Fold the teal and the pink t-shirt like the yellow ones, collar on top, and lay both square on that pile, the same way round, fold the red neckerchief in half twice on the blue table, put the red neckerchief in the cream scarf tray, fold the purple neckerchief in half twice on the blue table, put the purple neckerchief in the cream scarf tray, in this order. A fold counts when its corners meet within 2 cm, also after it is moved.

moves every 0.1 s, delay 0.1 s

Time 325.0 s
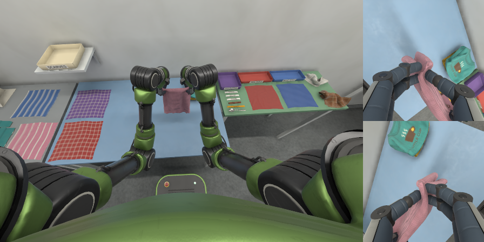C561 R515629366500594533558527423004t500489643i512509644m488510645e546648284 L483629365497595532551474582002t500508642i512489645m488489645e462648281

B512439502
B511444502
B510450502
B509458502
B507466501
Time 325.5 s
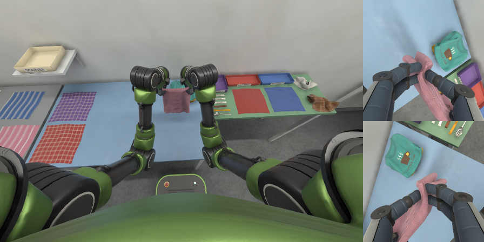C562 R511625368499594533558527423004t500489643i512509644m488510645e541644286 L479625366497595532550474582002t500508642i512489645m488489645e457644282

B505474501
B503483501
hold
hold
hold
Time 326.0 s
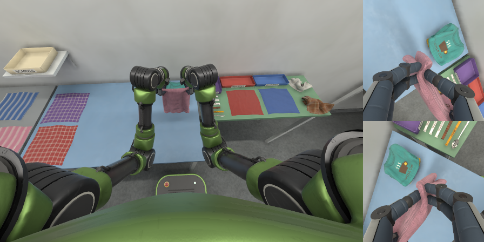C562 R507629366499595533558527423004t500489643i512509644m488510645e537648284 L475629364497595532550474582002t500508642i512489645m488489645e453649280

hold
hold
hold
hold
hold
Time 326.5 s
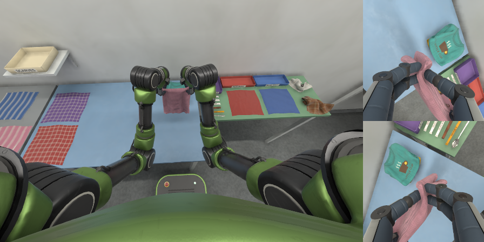C563 R509628365499595533559527424004t500489643i512509644m488510645e541647283 L477628363497595532550473582002t500508642i512489645m488489645e457647278

hold
hold
hold
hold
hold
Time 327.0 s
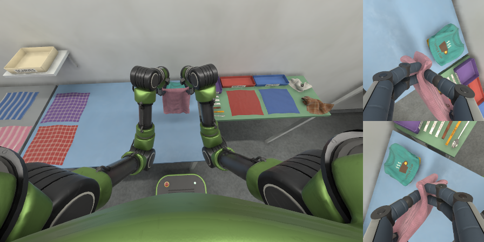C562 R507629366499594533558527423004t500489643i512509644m488510645e538648284 L475629365497595532550473582002t500508642i512489645m488489645e454649280

hold
hold
hold
hold
hold
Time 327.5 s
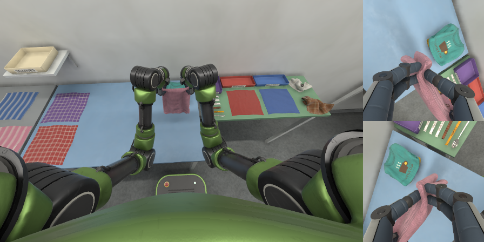C562 R507629366499594533558527423004t500489643i512509644m488510645e538648284 L475629365497595532550473582002t500508642i512489645m488489645e454649280

hold
hold
hold
hold
hold
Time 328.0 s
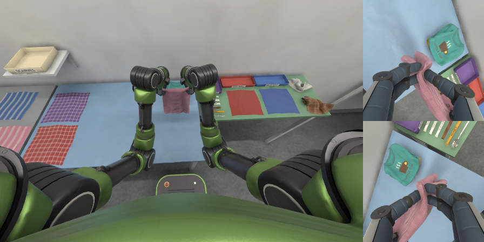C562 R507629366499594533558527423004t500489643i512509644m488510645e538648284 L475629365497595532550473582002t500508642i512489645m488489645e454649280

hold
hold
hold
R500499507501501500500 L500499507501500500500
R500499515502501501500 L500499515503499500500
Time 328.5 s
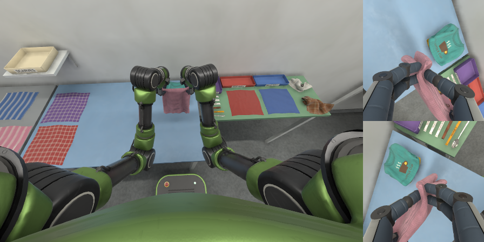C562 R507629366499594533558527423004t500489643i512509644m488510645e538648284 L475629365497595532550473582002t500508642i512489645m488489645e454649280

R500499525504502501500 L499499524504498499500
R500500530505502501500 L499500530505498499500
R500499535506502501500 L499499535506498499500
R499499538506502502500 L499499538506498499500
R499499541507503502500 L498499541507497499500
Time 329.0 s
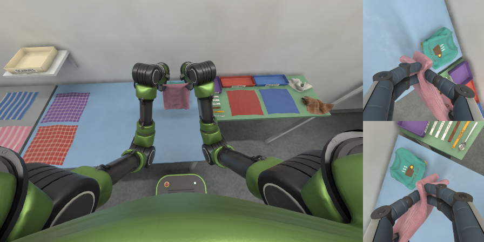C562 R507629375499593537556531423004t500489643i512509644m488510645e538647287 L475629374497593536548469582002t500508642i512489645m488489645e454647283

R499499544507503502500 L498499543507497499500
R499500546508503502500 L498499546508497499500
R499499549508503502500 L498499548508497499500
R499499550509503502500 L498499550509497499500
R499499551509503502500 L498500551509497499500
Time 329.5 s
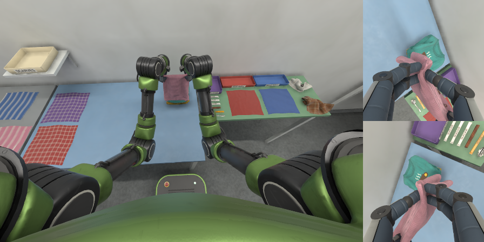C562 R506629393498589545553539424004t500489643i512509644m488510645e537643294 L474629391497590544545462581002t500508642i512489645m488489645e454644289

R499501551509503502500 L498501551510497499500
R498502550509502502500 L498502550510497499500
R499505550509502502500 L498505549510498499500t500484492
R499507549510502502500 L498507548510498499500i500514494
R499509547510502502500 L498510546509498499500
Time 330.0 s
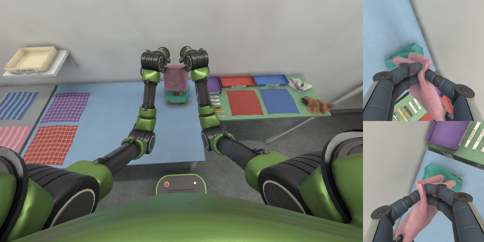C562 R506630413498584554549548427003t500489643i512509644m488510645e537638301 L473630411496584554541452577002t500508642i512489645m488489645e455639296

R498511544509501502500 L498511545509499499500
R498512541508501502500 L498512542509499499500
R498513539508501502500 L498513539508499499500
R499513536508501501500 L498513535508499500500
R499513532507501501500 L498512532507499500500
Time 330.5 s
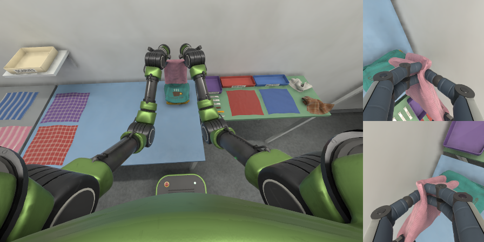C562 R505634431497578563546557432003t500489643i512509644m488510645e536634307 L473634429496578563539443572002t500508642i512489645m488489645e454634302

R499511528506501501500 L499511528506499500500
R499510523505501501500 L499509524505499499500
R500506516 L499507516i500514494
hold
R500500502
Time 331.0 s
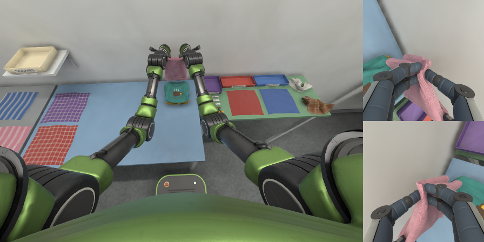C562 R504639442497573568545562436003t500489643i512509644m488510645e536629311 L472639441495573568538438569002t500509642i512490645m488490645e454629307

L500499499501500500500
hold
hold
hold
hold
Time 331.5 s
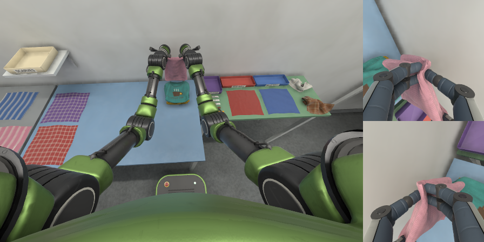C562 R504639443497572569544563436003t500489643i512509644m488510645e536629312 L472639442495572569538437568002t500509642i512490645m488490645e454629307

hold
R500498498
hold
hold
hold
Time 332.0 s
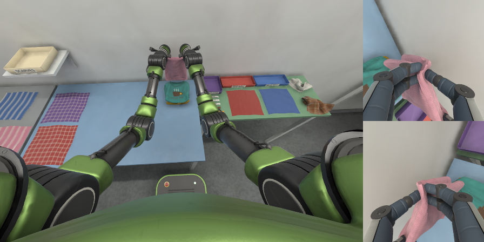C562 R504639443497572569544563436003t500489643i512509644m488510645e536629312 L472639441495572569538437568002t500509642i512490645m488490645e454629307

hold
hold
hold
hold
hold
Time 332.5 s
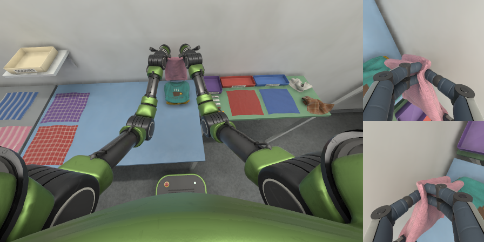C562 R504639443497572569544563436003t500489643i512509644m488510645e536629312 L472639441495572569538437568002t500509642i512490645m488490645e454629307

hold
hold
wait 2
R501499499 L500499499
R500501503 L500501503
R500503507 L500504507
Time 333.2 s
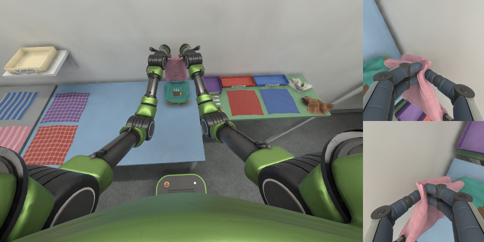C562 R504639443497572569544563436003t500489643i512509644m488510645e536629312 L472639441495572569538437568002t500509642i512490645m488490645e454629307

R500506510 L500506510
R500508511 L499507511
R500509510 L499508510
R500508509 L499509509
R500509506 L500509506
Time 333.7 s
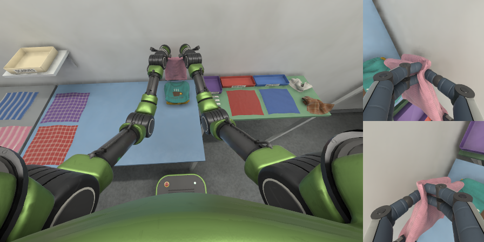C562 R504642447497572569545563436003t500489643i512509644m488510645e536626314 L472642445495572569538438568002t500509642i512490645m488490645e455626310

R500511504 L500510504
R501512501 L500512501
R501513499501499500500 L500513499
R500514497 L500514497
R500515496 L500515496500501501500
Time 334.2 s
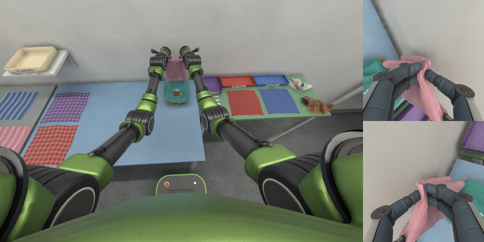C562 R504646449497572569545563436003t500489643i512509644m488510645e536624315 L472646447495572569538437568002t500509642i512490645m488490645e455625311

R500514496 L500515496
R500514495500499499500 L500514495
R500512494 L500512494
R500510492 L500510492
R501508488 L501507488
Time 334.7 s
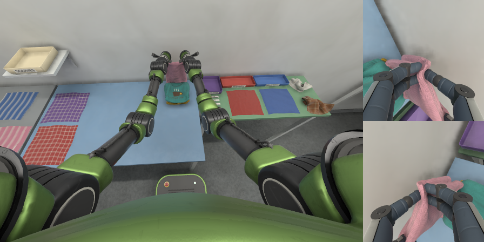C562 R504652448497572569546563437003t500489643i512509644m488510645e536626314 L472653446495572569539438568002t500509642i512490645m488490645e454626310

R501506484500500499500 L501507484500501501500
R501506479 L501506479
R501505476500499499500 L501505477
R501505473 L501505473
R501505472 L501505472
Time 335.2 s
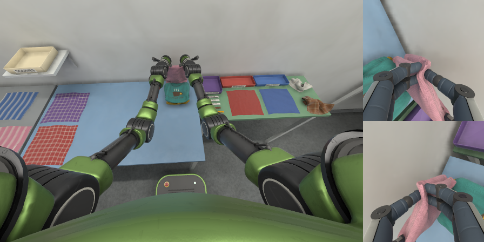C562 R504655443497572569547562437003t500489643i512509644m488510645e537631309 L472656441495572569540438567002t500509642i512490645m488490645e454632304

R501505471 L501505471
R501506471 L501506471
R501507472 L501507472
R502508474 L501508474
R502509476 L501509476
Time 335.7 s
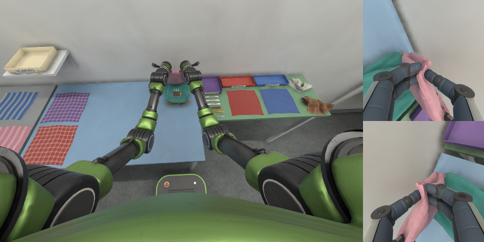C562 R505658432497572569547562437003t500489643i512509644m488510645e538639300 L473658430495572569541438567002t500509642i512490645m488490645e453640295

R502510477501499499500 L501510477
R501512477 L501512477500501501500
R501513477 L501513477
R501513478 L501514478
R501514479 L501514479
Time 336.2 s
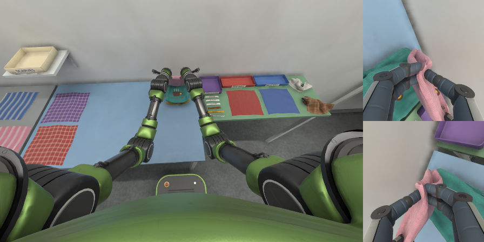C562 R505662424497572570548562438003t500489643i512509644m488510645e540645291 L473663422495572569541439567002t500509642i512490645m488490645e452645287

R501515480 L501515480
R501515481500499499500 L501515481
R501516481 L501515482
R501515483 L500516482
R501517483 L500517483500501501500
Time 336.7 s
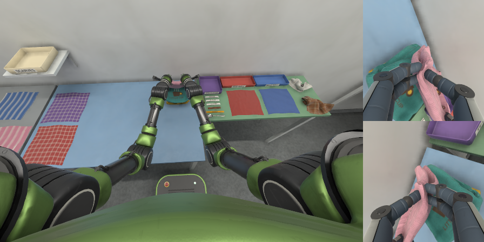C562 R506668416497572570549562438003t500489643i512509644m488510645e542649284 L473668414495572569542439567002t500509642i512490645m488490645e452649280

R501517485 L500518484
R501518485 L501517485
R501518486 L501518486
R501518487500499499500 L501518487
R500518487 L500517488
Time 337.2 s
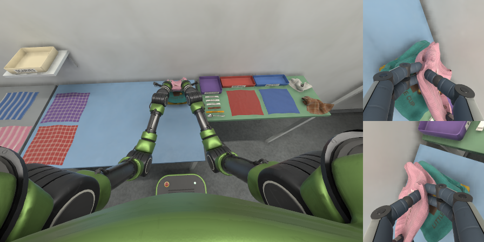C562 R506675411497572570549562439003t500489643i512509644m488510645e543651279 L474676409495572569543439567002t500509642i512490645m488490645e451652274

R500516488 L500517488
R500516488 L500516489500501501500
R501515490 L501515490
R501514490500499499500 L501514490
R501514491 L501513491
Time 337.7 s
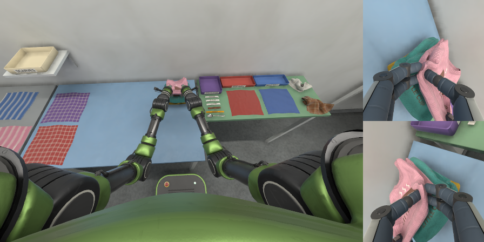C562 R506682406497572570550561439003t500489643i512509644m488510645e544653275 L474682405495572569544439567002t500509642i512490645m488490645e450653270

R500513491 L501513491
R500511492 L501512492
R500510493 L501511492
R500507494
L500504496500501501500
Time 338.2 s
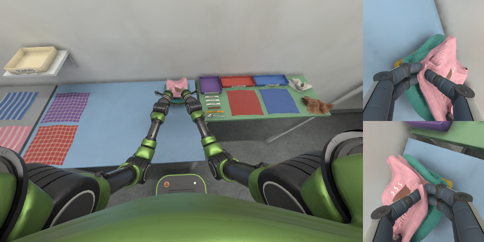C562 R506687404497572569551561439003t500489643i512509644m488510645e545654272 L474687402495572569544440566002t500509642i512490645m488490645e450654267

hold
hold
hold
hold
hold
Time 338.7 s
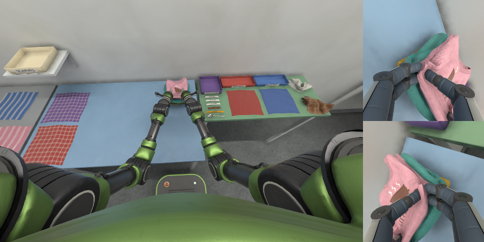C562 R506688403497572569551561439003t500489643i512509644m488510645e545654272 L474689401495572569545440566002t500509642i512490645m488490645e450654266

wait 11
R500500498500499499500 L500499498
R501500497499499499500 L500500497499500500500
R501501496498499499500 L500501496
R501501495498499499500 L500501495498501500500
R501501495498499499500 L500501495498501501500
R501501495498499499500 L499501495498501501500
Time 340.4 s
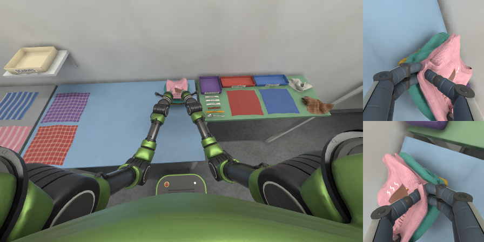C562 R507689402497573568553559439003t500489643i512509644m488510645e545654271 L474689400495573568545441567002t500509642i512490645m488490645e449654266

R501500495498499500500t500512495i500492497m500492497 L499500495498501501500t500490495i500510496m500509496
R501500495497499500500t500501500i500502500m500501500 L499500495497500500500t500501500i500500499m500499500
R501499495t500493502i500508502m500507502 L498499495497500500500t500509503i500494502m500493502
R502499494497500499500t500491502i500510502m500509502 L498499494497500500500t500511503i500492502m500492502
R502498494497500499500t500489502i500511502m500510502 L498499494497500500500t500512503i500490502m500490502
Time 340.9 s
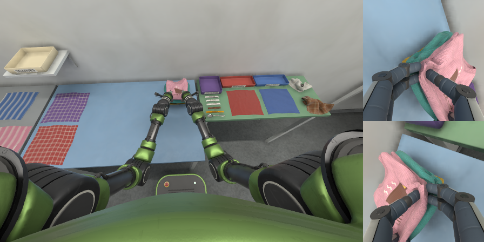C562 R507689400497575566554557438011t500486644i512513645m488513646e546654271 L474689399495575565546444568010t500513644i512487646m488486646e449654266

R502498493497500499500t500493501i500506501m500506501 L499499493497501500500t500508501i500494500m500495500
R501498494497500500500t500495500i500505500m500505500 L499499493496501500500t500505500i500495500m500495500
R502499493496500500500t500497500i500503500m500504500 L499499493i500497500
R502499494496499500500t500497500i500503500 L498498493496500500500t500503500i500496500m500496500
R502499493496499499500t500497500i500504500m500504500 L498498493t500503500i500496500m500496500
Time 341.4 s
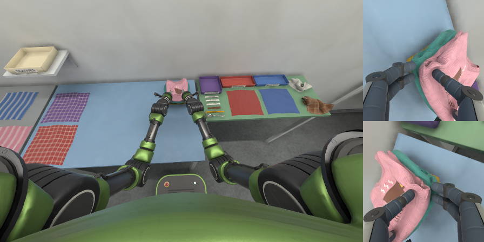C562 R508689398497578562554553435030t500476645i512522647m488522647e546654270 L473689396496578562547447570028t500524646i512478647m488478647e449655265

R502499494497499499500t500497500 L498498494496500500500t500503500i500496500m500496500
R502499494497500499500t500497500i500504500m500504500 L499499494t500503500i500496500m500496500
R502499494497500500500t500497500i500503500 L499499495497501500500t500503500i500497500m500497500
R502499494497500500500 L499499494497501500500
R502498492497500500500 L499498492
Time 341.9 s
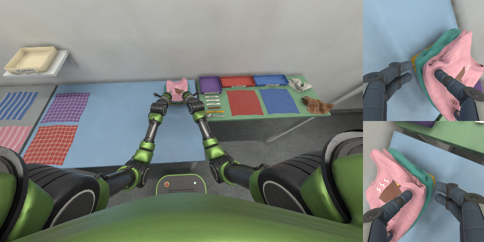C562 R509689396498581558555550433039t500472646i512527647m488527647e546655269 L473689394496581558547450573038t500528646i512473647m488473647e449655264

R502497490 L499497490497500501500
R502496488498500499500 L499496488
R502494487498500500500 L499494487497500501500
R503492486497500499500 L498493485497501500500
R504491486497500500500 L497491486497501500500
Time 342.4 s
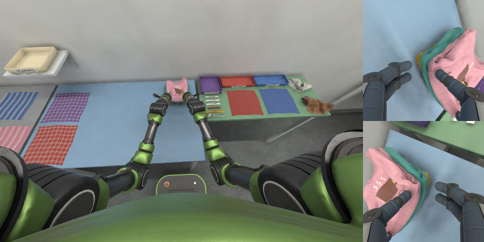C562 R509688392498583556555547432040t500471646i512528647m488527647e547655267 L472688390496583555548453574039t500529646i512472647m488472647e448655262

R505490488496499499500 L495490487497502501500
R505488490496498499500 L495488490496502501500
R507486494496497499500 L493486493496503502500
R508485497495497498500 L491485496495504502500
R511482500495495497500 L489482498495505502500
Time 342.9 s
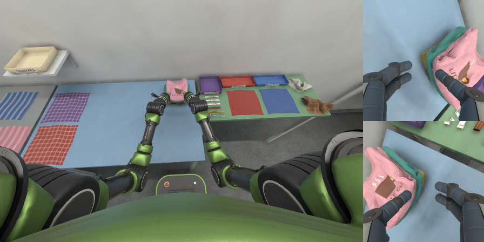C562 R511684388498586551557543430040t500471646i512528647m488528647e548656265 L470684386496586552550457575039t500529646i512472647m488472647e447656260

R513480501494494496500 L486481499494506502500
R516478501494493496500 L483478500494506503500
R519477501494493496500 L480477500493507503500
R520476501494492496500 L478476500493507503500
R522475502494492496500 L477475500493507503500
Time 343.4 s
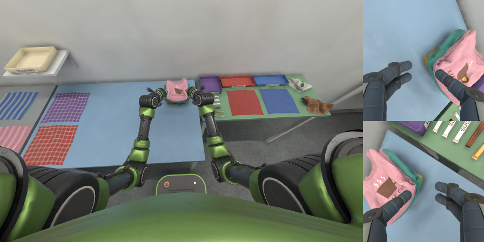C562 R517677389498589545565535432040t500471646i512528647m488528647e548655270 L464677386497589545558465574039t500529646i512472647m488472647e446655264

R522476502494493496500 L477475499494507503500
R521475503495493496500 L477475500495506503500
R520477502495494497500 L479477500495505503500
R518479502496495497500 L480479500496504503500
R513485501 L486485500497503502500
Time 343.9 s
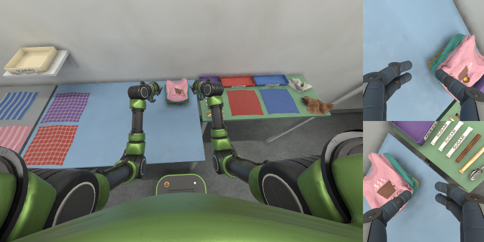C562 R525668390499593538573527437040t500471646i512528647m488528647e549653277 L456668386497592538565473571039t500529646i512472647m488472647e444653271

hold
hold
hold
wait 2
R498500493499498499500t500501500 L499501496499501500500
R495500486498496499500i500499500m500499500 L499503494498503500500t500499500i500501500m500501500
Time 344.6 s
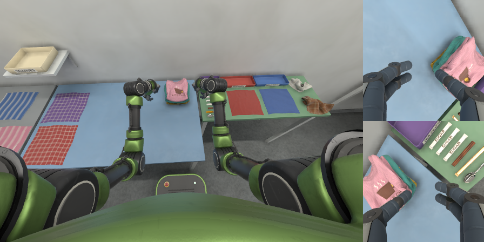C562 R528665390500593536574525438040t500471646i512528647m488528647e550652280 L453665386496593536567475570039t500529646i512472647m488472647e443652274

R491501478497494498500 L498505491497504500500
R488501473496493498500 L497506490496505501500
R486502470495493497500t500501500i500499500 L497507488496505501500t500499500i500501500m500501500
R484503468495492497500m500498500 L497508488496506501500
R482504465495492497500t500504499i500497499m500496499 L496509487496506501500t500495499i500503499m500504499
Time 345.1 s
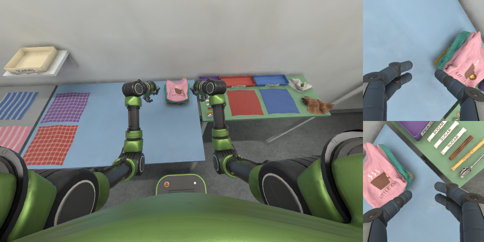C562 R525666383499595533579521442038t500472646i512527647m488527647e550653276 L452667383498594533570478568038t500528646i512473647m488473647e443652273

R480505462494491497500t500502500i500498500m500498500 L496509486495507501500t500498500i500502500m500502500
R477505459494490497500t500505499i500496499m500496499 L496509485494507501500t500494498i500504499m500505499
R475506457494490497500t500501500i500499500m500499500 L495509485494507501500t500499500i500502500m500501500
R473507455493489497500t500504499i500497499m500497499 L495510484494507501500t500495499i500503499m500503499
R471508453493489496500t500499500i500501500m500501500 L495511484494507501500t500501501i500501501m500500501
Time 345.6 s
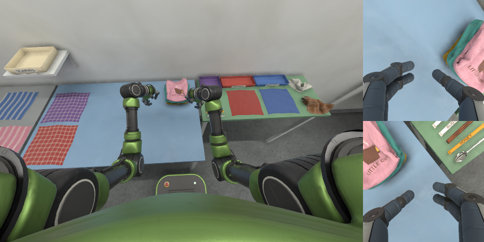C562 R517668368500597526586513451031t500476645i512524646m488523646e549655270 L451671378499596526576484563029t500523644i512477646m488477646e442652272

R469508452493488497500t500503500i500498500m500498500 L496511483494508501500t500496500i500503500m500503500
R467509451493488497500t500500501i500499501m500500501 L496511483494508501500t500501501i500501501m500501501
R465509450494487497500t500505499i500497500m500496499 L495511483494508501500t500496499i500503499m500503499
R464510449494487498500t500500501i500498500m500499500 L495511483494508501500t500501500i500499500m500500501
R462511449494487498500t500505499i500497499m500496499 L495512483494508502500i500501500m500501500
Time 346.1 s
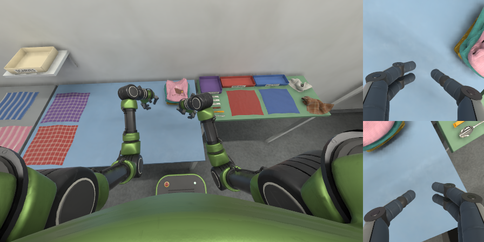C562 R505671350501598517593505464027t500478645i512522646m488522647e548656262 L449676372500598519582489556025t500521645i512479646m488479646e441653271

R461513449494487499500t500500501i500498501m500499501 L496511483493508502500i500499501m500499501
R459514449494487499500t500505499i500497500m500497500 L496511484494508501500t500496500i500503500m500503499
R458515450494487499500t500499501i500499501m500500501 L496510485494508501500t500498501i500502500m500502500
R457515451494487499500 L496510485494508501500t500495498i500505498m500506498
R457515453495487499500t500499500m500499500 L496510485494507501500t500500501i500502500m500501500
